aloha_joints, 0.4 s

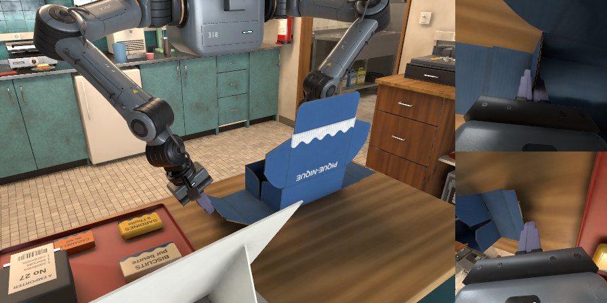R joints 80 62 -118 96 -39 15 -56, 428 -299 46, 0 46 -89, 0 -89 -46, 0. L joints 88 19 -134 107 -44 -40 -8, 452 114 30, 45 0 -89, 0 -100 0, 7. Torso joints 556. Base. Camera 1086 -636 537, -78 47 -41, 53 85 -2
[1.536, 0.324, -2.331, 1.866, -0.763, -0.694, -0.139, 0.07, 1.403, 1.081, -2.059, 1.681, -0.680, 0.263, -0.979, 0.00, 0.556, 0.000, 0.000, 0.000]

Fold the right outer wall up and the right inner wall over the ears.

[1.512, 0.314, -2.349, 1.860, -0.734, -0.744, -0.147, 0.00, 1.274, 1.127, -2.016, 1.637, -0.431, 0.477, -0.992, 0.43, 0.558, 0.000, 0.000, 0.000]
